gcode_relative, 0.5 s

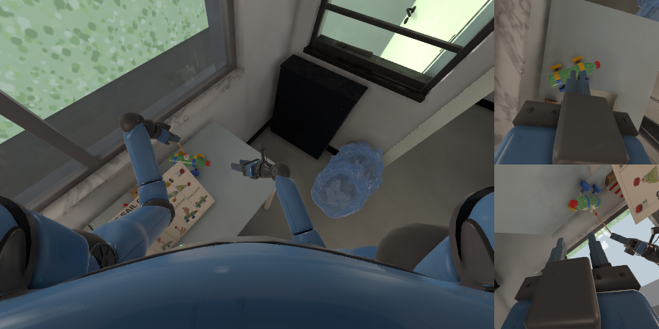R 492 33 211, 45 72 -53, -56 69 46, 44. L 602 314 264, 37 -29 -88, -63 -78 0, 4. Base. Camera 95 -1 941, 48 -1 -88, -2 -100 0

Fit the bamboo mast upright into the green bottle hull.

T2 G91 G1 X0.5 Y0.2 Z-10.8 A0.0 B0.0 C0.0 S28.3
